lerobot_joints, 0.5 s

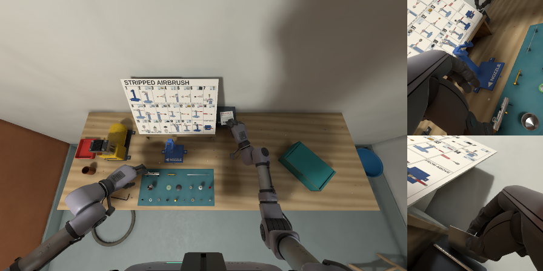R joints 1 6 83 123 -27 -117, 572 -139 116, 79 33 -51, 47 20 86, 0, tips 15 42 124, 21 53 125, 5 52 124, -11 40 63, -27 38 56. L joints -53 62 136 30 -27 6, 275 303 153, 8 -7 -99, -76 64 -10, 57, tips 15 -11 124, 24 -83 125, 5 -83 125, -11 -40 66, -27 -38 59. Torso joints 684. Base. Head 0 69. Camera 216 0 851, 36 0 -93, 0 -100 0
{"right_j1.pos": 1.1, "right_j2.pos": 6.1, "right_j3.pos": 82.8, "right_j4.pos": 122.9, "right_j5.pos": -26.7, "right_j6.pos": -116.8, "right_grip.pos": 0, "right_thumb_x.pos": 14.8, "right_thumb_y.pos": 41.7, "right_thumb_z.pos": 123.5, "right_index_x.pos": 21.0, "right_index_y.pos": 53.1, "right_index_z.pos": 125.0, "right_middle_x.pos": 5.0, "right_middle_y.pos": 52.4, "right_middle_z.pos": 124.1, "right_ring_x.pos": -11.4, "right_ring_y.pos": 39.9, "right_ring_z.pos": 63.1, "right_little_x.pos": -27.1, "right_little_y.pos": 37.6, "right_little_z.pos": 56.5, "left_j1.pos": -53.1, "left_j2.pos": 61.7, "left_j3.pos": 135.9, "left_j4.pos": 30.4, "left_j5.pos": -26.6, "left_j6.pos": 5.6, "left_grip.pos": 60, "left_thumb_x.pos": 14.8, "left_thumb_y.pos": -10.5, "left_thumb_z.pos": 124.5, "left_index_x.pos": 23.8, "left_index_y.pos": -82.9, "left_index_z.pos": 125.1, "left_middle_x.pos": 5.0, "left_middle_y.pos": -83.1, "left_middle_z.pos": 124.9, "left_ring_x.pos": -11.3, "left_ring_y.pos": -39.9, "left_ring_z.pos": 66.1, "left_little_x.pos": -27.0, "left_little_y.pos": -37.6, "left_little_z.pos": 59.1, "t1.pos": 683.9, "forward.pos": 0.0, "left.pos": 0.0, "turn_left.pos": 0.0, "pan.pos": 0.1, "tilt.pos": 68.8}

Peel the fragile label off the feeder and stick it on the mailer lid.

{"right_j1.pos": -4.3, "right_j2.pos": 3.9, "right_j3.pos": 100.1, "right_j4.pos": 96.0, "right_j5.pos": -22.2, "right_j6.pos": -89.9, "right_grip.pos": 0, "right_thumb_x.pos": 16.6, "right_thumb_y.pos": 52.9, "right_thumb_z.pos": 119.2, "right_index_x.pos": 20.0, "right_index_y.pos": 46.9, "right_index_z.pos": 122.5, "right_middle_x.pos": 5.0, "right_middle_y.pos": 46.6, "right_middle_z.pos": 122.3, "right_ring_x.pos": -11.4, "right_ring_y.pos": 40.5, "right_ring_z.pos": 57.6, "right_little_x.pos": -27.1, "right_little_y.pos": 38.1, "right_little_z.pos": 53.0, "left_j1.pos": -53.0, "left_j2.pos": 61.6, "left_j3.pos": 136.0, "left_j4.pos": 30.5, "left_j5.pos": -26.8, "left_j6.pos": 5.4, "left_grip.pos": 60, "left_thumb_x.pos": 14.5, "left_thumb_y.pos": -10.7, "left_thumb_z.pos": 124.4, "left_index_x.pos": 23.6, "left_index_y.pos": -83.1, "left_index_z.pos": 125.1, "left_middle_x.pos": 5.0, "left_middle_y.pos": -83.1, "left_middle_z.pos": 124.8, "left_ring_x.pos": -11.4, "left_ring_y.pos": -39.9, "left_ring_z.pos": 66.2, "left_little_x.pos": -27.3, "left_little_y.pos": -37.5, "left_little_z.pos": 59.2, "t1.pos": 683.9, "forward.pos": 0.0, "left.pos": 0.0, "turn_left.pos": 0.0, "pan.pos": 0.0, "tilt.pos": 68.8}
